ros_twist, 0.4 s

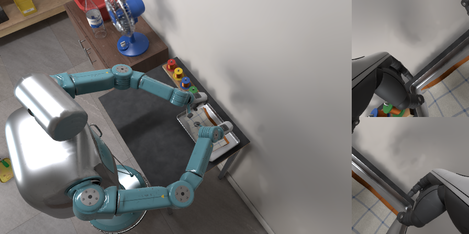R 680 -146 114, 11 1 -99, 99 11 11, 25, tips 15 19 124, 15 75 125, 7 43 74. L 658 43 112, 11 1 -99, -99 -11 -11, 25, tips 15 -19 124, 16 -75 125, 6 -44 74. Base. Camera 260 -483 1250, 20 41 -89, 89 -46 -2

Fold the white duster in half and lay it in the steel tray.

right_twist: {linear: {x: -0.207, y: -0.062, z: 0.070}, angular: {x: -0.03, y: 0.16, z: -0.03}}
right_gripper: {position: 0.025}
right_thumb: {thumb_x: 0.000, thumb_y: 0.000, thumb_z: 0.000}
right_index: {index_x: 0.000, index_y: 0.000, index_z: 0.000}
right_middle: {middle_x: 0.000, middle_y: 0.000, middle_z: 0.000}
left_twist: {linear: {x: -0.215, y: 0.021, z: 0.070}, angular: {x: -0.02, y: 0.15, z: -0.03}}
left_gripper: {position: 0.025}
left_thumb: {thumb_x: 0.000, thumb_y: 0.000, thumb_z: 0.000}
left_index: {index_x: 0.000, index_y: 0.000, index_z: 0.000}
left_middle: {middle_x: 0.000, middle_y: 0.000, middle_z: 0.000}
cmd_vel: {linear: {x: 0.000, y: 0.000}, angular: {z: 0.000}}
